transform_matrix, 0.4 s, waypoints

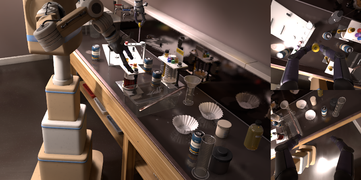R 415 -420 487, 54 17 -82, 3 -98 -18, 84, tips 0 -51 146, 0 50 146. L 477 527 375, 15 15 -98, 73 -68 0, 16, tips 0 16 145, 0 -16 146. Base. Camera 395 -1637 1059, 3 86 -50, 100 0 7
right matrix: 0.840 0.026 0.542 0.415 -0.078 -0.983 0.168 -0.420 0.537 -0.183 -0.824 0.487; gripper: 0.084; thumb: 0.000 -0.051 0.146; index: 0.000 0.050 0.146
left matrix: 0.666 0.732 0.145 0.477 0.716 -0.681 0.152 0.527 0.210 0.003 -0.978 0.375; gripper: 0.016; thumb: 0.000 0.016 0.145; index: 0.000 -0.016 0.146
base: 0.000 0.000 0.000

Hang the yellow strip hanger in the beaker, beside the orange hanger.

right matrix: 0.841 0.026 0.541 0.415 -0.079 -0.982 0.169 -0.421 0.536 -0.185 -0.824 0.486
left matrix: 0.678 0.721 0.141 0.488 0.707 -0.693 0.144 0.378 0.202 0.002 -0.979 0.381; gripper: 0.001; thumb: 0.000 0.001 0.138; index: 0.000 0.008 0.135
